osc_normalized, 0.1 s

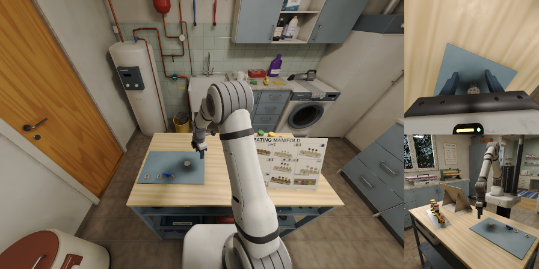R 558 166 96, 1 0 -100, -90 -44 0, 58. Base. Head 0 42. Camera 7 150 753, 74 0 -67, 0 -100 0

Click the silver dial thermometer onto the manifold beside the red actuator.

[-0.057, 0.125, -0.035, -0.011, -0.001, 0.137, -0.05, 0.000, 0.000, 0.000, 0.000, 0.000]
